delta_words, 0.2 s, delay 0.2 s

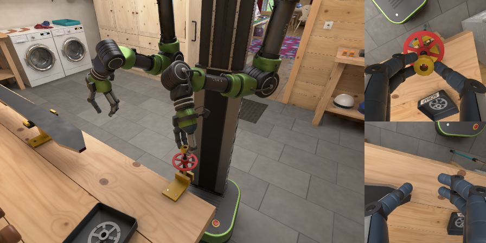R -302 416 692, 0 100 0, 97 0 -26, 39, tips 0 -29 146, 12 28 147, -12 28 146. L 13 451 514, 0 100 0, 42 0 -91, 23, tips 0 20 145, 12 -20 147, -12 -20 146. Base. Camera 612, 0 56 83, 100 0 0

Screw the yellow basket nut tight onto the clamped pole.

Rt500500500i500501500m500500500 L down 32 cw 1 close 15t500491498i500505499m500510497 B500500500
